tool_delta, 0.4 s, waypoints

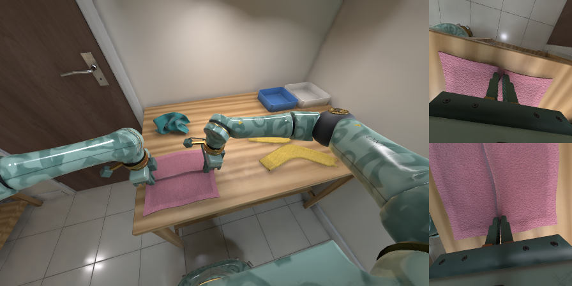R -33 493 297, -22 97 -6, -25 0 97, 5. L -236 494 249, 0 100 1, -26 -1 97, 10. Base. Head -14 49. Camera 510, 0 75 66, 100 0 0

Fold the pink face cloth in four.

R499500502500500500501 L500500503500500500495 B500500500
